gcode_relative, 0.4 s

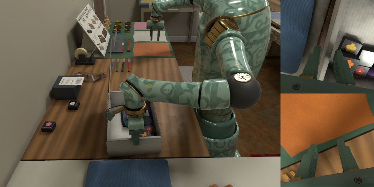R 418 -368 113, 0 -1 -100, -100 1 0, 35. L 350 530 86, -1 0 -100, 30 -95 0, 24. Base. Camera 224 1051 648, 17 -81 -57, -98 -20 0

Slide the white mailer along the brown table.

T2 G91 G1 X-0.4 Y0.0 Z-12.2
